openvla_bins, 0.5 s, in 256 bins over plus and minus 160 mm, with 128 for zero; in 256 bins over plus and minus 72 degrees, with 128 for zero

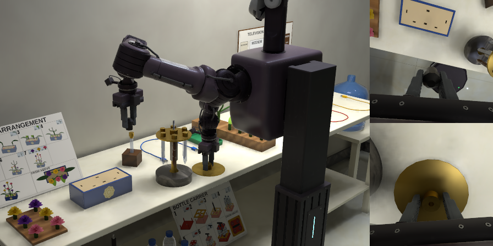R 103 188 2236, 0 94 35, 50 -30 81, 43. L -202 1 1842, 0 94 34, 63 -27 73, 31. Base. Camera 967, 0 -94 -35

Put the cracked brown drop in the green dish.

128 110 121 128 128 128 84 128 128 128 128 128 128 48 128 128 128
